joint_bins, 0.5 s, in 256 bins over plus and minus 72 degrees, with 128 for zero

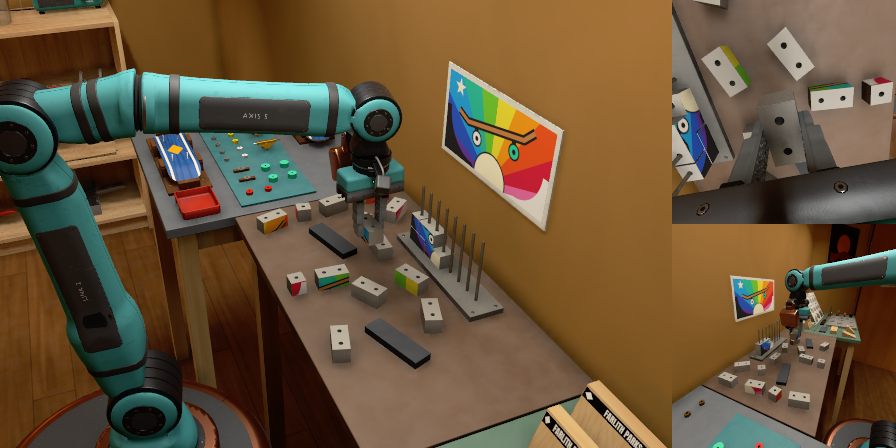R joints 22 -14 111 0 83 -104, 475 -168 123, -1 0 -100, -99 14 1, 29. Camera -141 -1042 801, 45 72 -53, 85 -53 0

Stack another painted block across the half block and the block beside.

117 144 105 128 134 141 1
